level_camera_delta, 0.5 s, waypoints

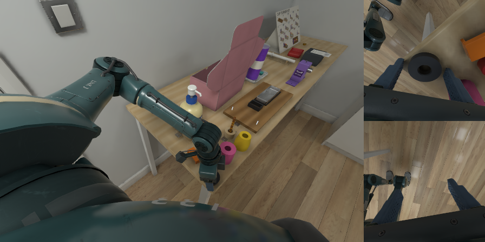R 486 304 13, 0 100 -1, 94 0 -33, 84. L 103 519 238, 19 98 -4, 24 0 97, 74. Base. Head 35 46. Camera 532, 0 72 70, 100 0 0

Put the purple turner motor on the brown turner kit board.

R500500500 L504407501515550524515 B500500500 E499500
